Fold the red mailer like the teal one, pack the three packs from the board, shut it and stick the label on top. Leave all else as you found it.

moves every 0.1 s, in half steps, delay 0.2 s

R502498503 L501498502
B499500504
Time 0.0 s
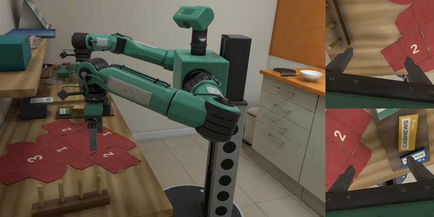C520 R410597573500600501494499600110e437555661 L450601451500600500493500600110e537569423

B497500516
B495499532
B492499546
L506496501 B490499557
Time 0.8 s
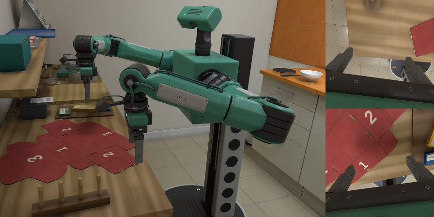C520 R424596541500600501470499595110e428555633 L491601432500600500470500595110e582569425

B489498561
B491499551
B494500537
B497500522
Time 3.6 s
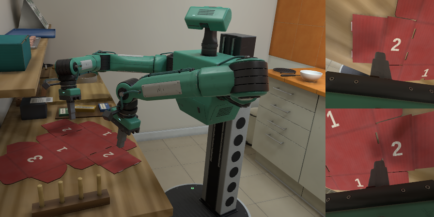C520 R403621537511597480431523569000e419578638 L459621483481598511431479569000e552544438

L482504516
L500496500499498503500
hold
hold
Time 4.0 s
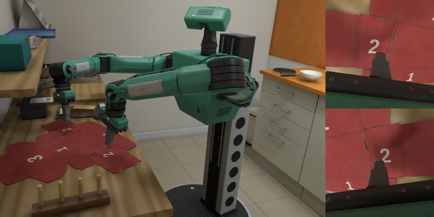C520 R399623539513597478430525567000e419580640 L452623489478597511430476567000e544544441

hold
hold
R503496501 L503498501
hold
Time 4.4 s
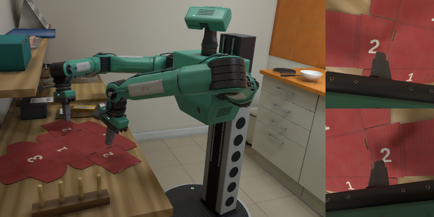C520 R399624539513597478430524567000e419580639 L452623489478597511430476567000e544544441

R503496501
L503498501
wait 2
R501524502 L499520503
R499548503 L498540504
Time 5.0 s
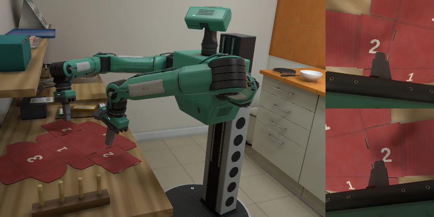C520 R399623539513597478430524567000e419579639 L452623489478597511430476567000e545544441

R499548503 L497542502
R498532501498498501500 L498530501501500502500
R501520502 L503520501
R504512502 L503512501e492504503
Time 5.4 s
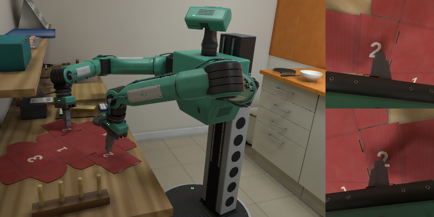C520 R399632539513597478430525567000e419584640 L451630489478597511430476567000e542548441

L501504502
L501502502
hold
hold
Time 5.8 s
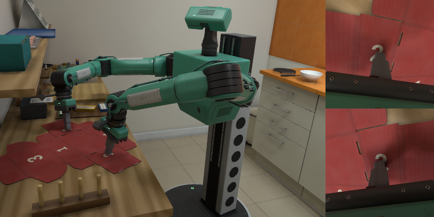C520 R399633539512597478429525566000e419584640 L451633489477597512430475567000e542548441

R512506497502504499500 L502502492500504500500
R521506496502510499500e500498496 L505504482500508500500
R531506492500512500500e500498500 L506504472500512500500
R536506494500514500500e500500504 L509504469500514500500
R542508495501514497500 L508504467500514500500
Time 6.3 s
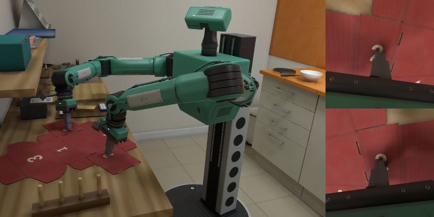C520 R401633539511597477432524570000e419583641 L451633487478597513433475570000e544549440

R543508497501516497500 L506506468500516500500
R545508500501518497500 L502504470499518498500
R545506505501518497500 L503504475499520498500
R544506510501518497500 L499504479498520501500
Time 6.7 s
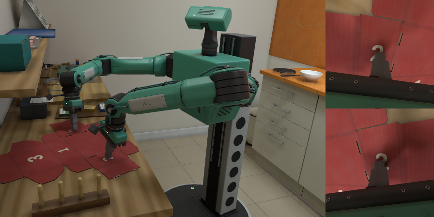C520 R408633538508597476441524577000e419583643 L452633480479597516441475577000e547552437

R542508511500520500500 L498504485498518501500
R542508514500518500500 L495504489500518500500
R541508517501518497500 L496504493500518500500
R537508517501516497500 L495504496500516500500
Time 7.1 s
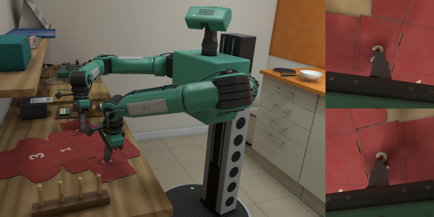C520 R416633539504597475452524584000e419583646 L452633477482597518452475584000e547555436

R532508517501514497500 L494504499498514501500
R527506516501512497500 L494504502498512501500
R522506512501510497500 L494502502500510500500
R514502508 L497498502
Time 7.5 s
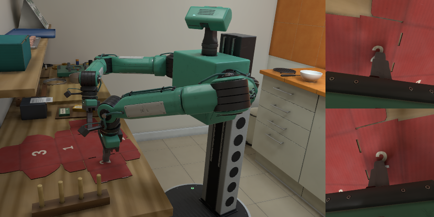C520 R422633542502597474462525589000e420583650 L451633476484597520462476589000e546556437

R504494502503500498500 L494490499498502501500e492492505
R477476501507496500500 L478472483494504499500e478484514
R445460499511492503500 L458458463490508495500e457486522
R421466502518488503500 L445468447485514491500e438490532
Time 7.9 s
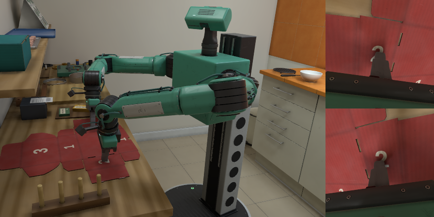C520 R424632543502597476464523590000e420582649 L449631475486597520466476591000e544555438

R410484507525484506500 L438486435480518487500e422498542
R407494509528480506500 L436494429477518486500e415504549
R412494510525482506500 L442494435478518488500
R446492508515488505500 L466494460484512493500
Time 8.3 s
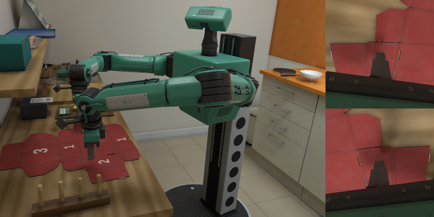C520 R406627544501600490455509589000e419576640 L437626463495599509475490596000e529554446

hold
L504496500
hold
hold
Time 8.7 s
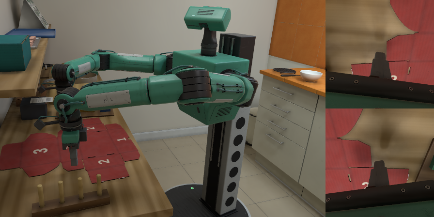C520 R396626545500600500448500586000e419575636 L430625456500600501481499598000e524554450

hold
R500500500 L500500500
R500500500 L501500502
L501500502
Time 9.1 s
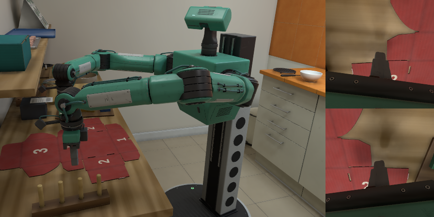C520 R396626545500600500448500586000e419575636 L430625456500600500481500598000e523554450

hold
hold
hold
R497518502 L505518497499498498500
R490536504500498500500 L509536492499496498500
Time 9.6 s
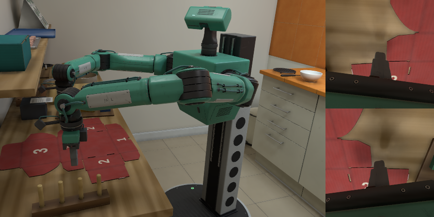C520 R396626545500600500448500586000e419575636 L430626456499600500481500598000e523554450

R488538503502496499500 L507538493
R491526501 L506524494500498500500
R497516502 L505516497500498500500
R501512502 L503510501
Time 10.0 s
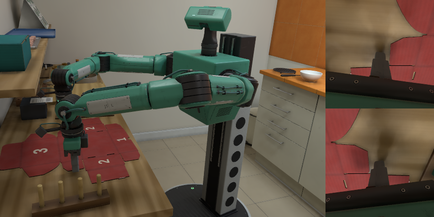C520 R394633545500600500447500585000e419578635 L431632454500600500479500598000e523558449

L501506502
hold
hold
R508506490 L497504514e486498511
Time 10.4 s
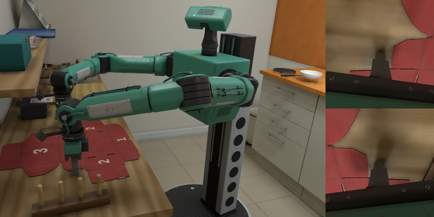C520 R394634545500600500447500585000e419578635 L431634454500600500478500598000e523559449

R513506480 L493502526
R514504477 L490502530500500500500
R510504482 L494500520
L497498511499500506500
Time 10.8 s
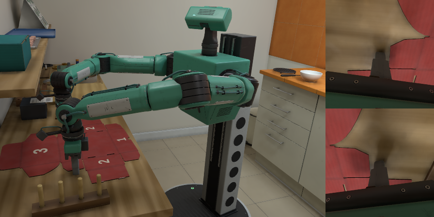C520 R395634543500600501447499585000e419578632 L430634457500600500478500598000e521558450

R506504494 L499494506495500515500
L499490503486500535500
R506504494497498499500 L499484506483498551500
L500478512498478546500e559478470
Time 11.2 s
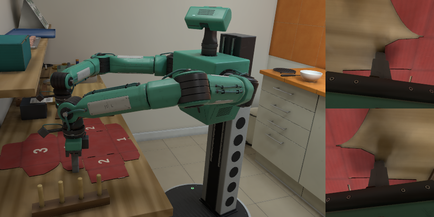C520 R395634542500600501447499585000e419578632 L429634458493600496477503597000e526555447

L499474517523462533500e543492478
L494470520537472521500
L490468525538490516500
L485468533525500510500
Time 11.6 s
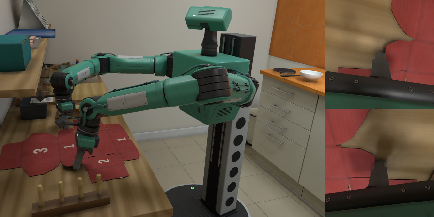C520 R395634542500600501447499585000e419578632 L429629460466594495461491591000e538553441

L482472542514504503500
L480480555504506495500
L481486557501508487500
L480500558504508481500e438500537
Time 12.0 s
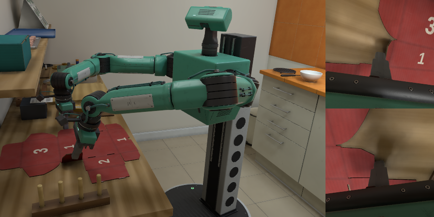C520 R395634542500600501446499584000e419579632 L426623467462592510461474589000e536554441

L481516552510508475500e431512541
L483530544512506474500
L486538535511506476500
L492534524506504487500
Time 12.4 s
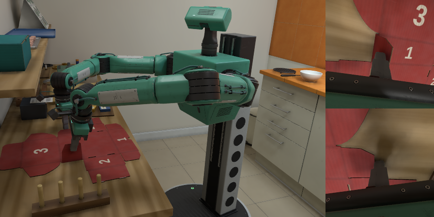C520 R395634542500600500446500584000e419579632 L422624479478596516463476590000e523556449

L493524516
L498518508
R505504497 L501516502
R507504493 L503512501
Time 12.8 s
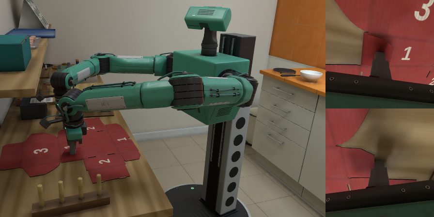C520 R395634542500600500446500584000e419579632 L420631483486597520463476590000e518560452

R509504487
R509500487498500504500
R507496489492500514500
R507492489484498534500
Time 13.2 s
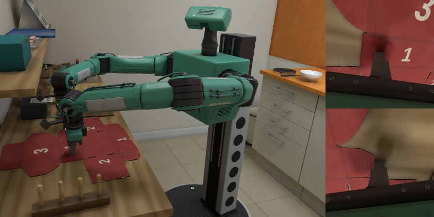C520 R395634542499600501447499585000e419578631 L420632484486597520463476590000e518561452

R509486487475502547500
R513478487467522530500e501496547
R515474483459538507500e501506539
R515470479458528489500e502516537
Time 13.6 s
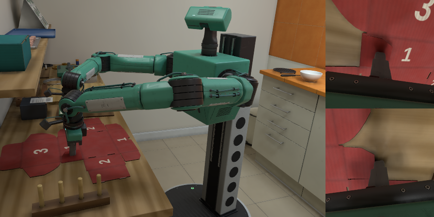C520 R395633541474596490451496587000e419577640 L420632483486597520463476590000e518561452

R515468472462508484500e502516534
R517468463473498487500
R521470454487494491500
R525480446500494493500
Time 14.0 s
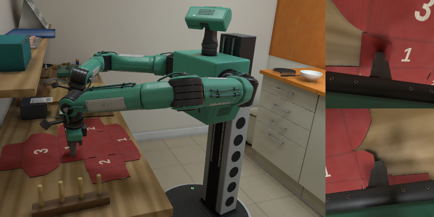C520 R397626538476592468466523591000e419579647 L420632483486597519463477590000e518561452

R528486447508494490500
R528502447510492482500
R525516449511492476500
R520530457509494480500
